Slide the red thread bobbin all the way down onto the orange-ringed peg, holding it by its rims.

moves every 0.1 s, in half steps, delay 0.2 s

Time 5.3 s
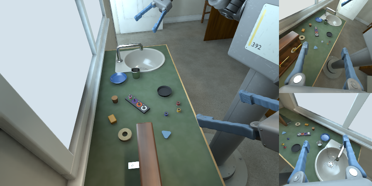C546 R496587462431553450433479571124e514510427 L544583313466558574588492546124e626600243

hold
L499508514497500499500
L497520537493498497489
L492536568490496495500
L489548591484494493476
L488560608480492491500
L488566615480492491484e419512540
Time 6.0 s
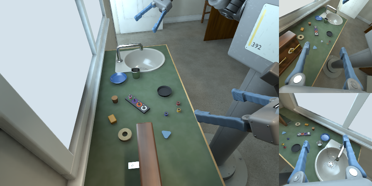C546 R496587462431553450433479571124e514510427 L543586320466561572587492548108e623601244

L486568616480492491500e411514547
L488570615480492491485e409512555
L487574613479490492500e407508559
L488578612478490490485e408506565
L486582609478492490500
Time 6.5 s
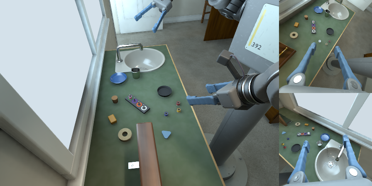C546 R496587461431553450433479571124e514510427 L541600342468572561584493553069e608603252

L487584606479492489484
L487588602480492491500e419494570
L489594598480492491494e421476562
L487600590479492492500e421456555
L487608583479492492500e422446552
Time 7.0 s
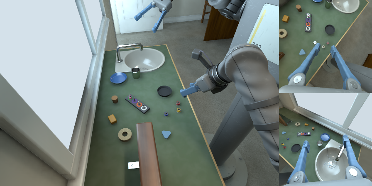C546 R496587461431553450433479571124e514510427 L538617364470583548581495559035e590604265

L487610568480492491500e431446551
L490608553481492493500e444460550
L490594534484494493500e459474544
L492576521488496496500e470480532
L495552510492496495500e481482519
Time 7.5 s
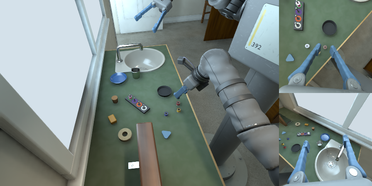C546 R496587462431553450433479571124e514510427 L535638379473590534577499564034e575595276

hold
hold
hold
hold
hold
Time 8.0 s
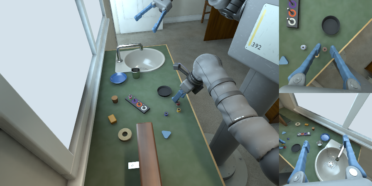C546 R496587462431553450433479571124e514510427 L535646381475592529576500565034e570592281

hold
L500514500
L502528499
L502540499
L502538499
L502532499
L500524500
hold
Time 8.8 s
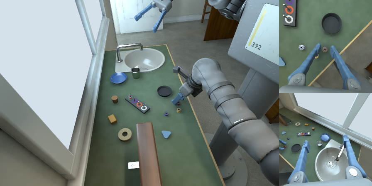C546 R496587462431553450433479571124e514510427 L535651381475592529576500565034e572594281

hold
L500502500
hold
hold
L500500500500500500482
hold
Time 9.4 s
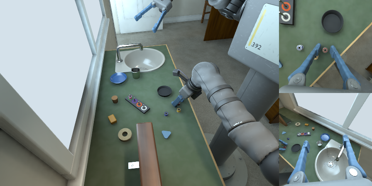C546 R496587462431553450433479571124e514510427 L535654381475592529576500565034e573596281

hold
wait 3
L497490499
L493472500500496500496
L478452499500490500500
L455438499500484500500
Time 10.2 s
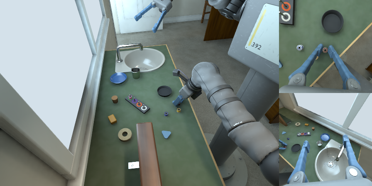C546 R496587462431553450433479571124e514510427 L535654381475592529576500565019e573596281

L425434499500480500500
L394436499500476500500
L373446499500474500500
L359460499501472502500
L355476496499472503500e463458555
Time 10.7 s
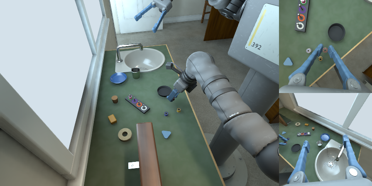C546 R496587461431553450433479571124e514510427 L525643380472592526569500573019e568589284

L355490496499472503500e466464560
L365502497499476503500
L384516498501482502500
L413526499501488502500
L442532497
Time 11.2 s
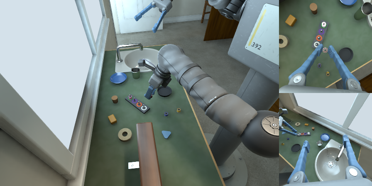C546 R496587462431553450433479571124e514510427 L496638380468593521554500584019e560581295

L469528500
L487518498499498503500
L496508500
hold
hold
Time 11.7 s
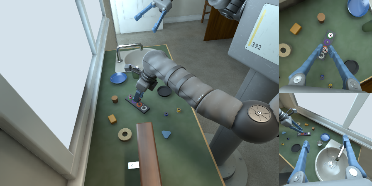C546 R496587461431553450433479571124e514510427 L485643380467592519549500587019e559583302

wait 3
L501502497
L502506496
hold
L501508497
L500508500
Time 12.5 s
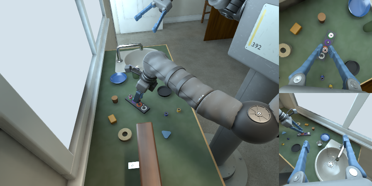C546 R496587462431553450433479571124e514510427 L485644379466592519549500587019e559583302

L500512500
L500516500
L500520500
L500524500
L500526500
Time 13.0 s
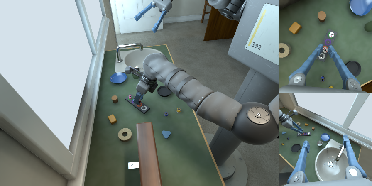C546 R496587462431553450433479571124e514510427 L485646379466592519549500587019e559584302

L500524500
L500520500
L500514500
L500510500
hold
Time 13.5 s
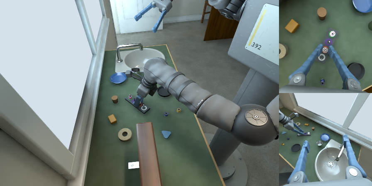C546 R496587462431553450433479571124e514510427 L485650379466592519549500587019e560587303

hold
L500502500500500500510
L500502500500500500508
hold
hold
hold
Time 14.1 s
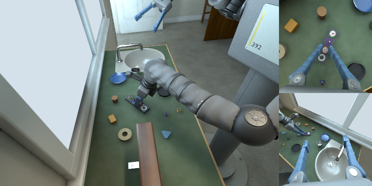C546 R496587462431553450433479571124e514510427 L485651379466592519549500587020e560587303

hold
L500496500
L500482500
L502464499
L503438498
L510418497500500500520
L514400492
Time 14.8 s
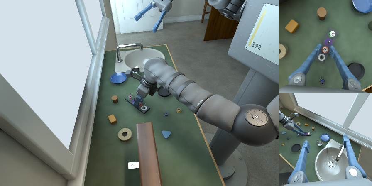C546 R496587462431553450433479571124e514510427 L485649379466592519549500587027e560586302

L521396488500500500533
L524406486e496450470
L525424487
L518452491
hold
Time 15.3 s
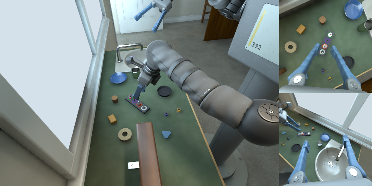C546 R496587461431553450433479571124e514510427 L488631377465592519549500587054e558576297

L503490498
hold
hold
hold
hold
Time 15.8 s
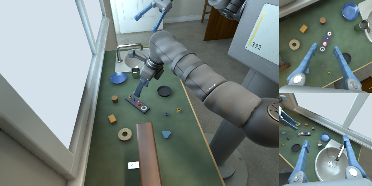C546 R496587462431553450433479571124e514510427 L490625376466592519549500587060e558573295

hold
hold
hold
hold
hold
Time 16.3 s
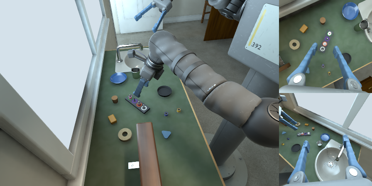C546 R496587462431553450433479571124e514510427 L490625376466592519549500587060e558573295

hold
hold
hold
hold
hold
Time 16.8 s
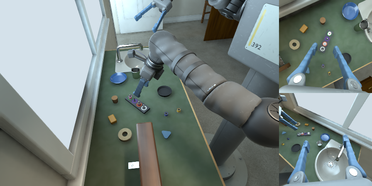C546 R496587462431553450433479571124e514510427 L490625376466592519549500587060e558573295

done
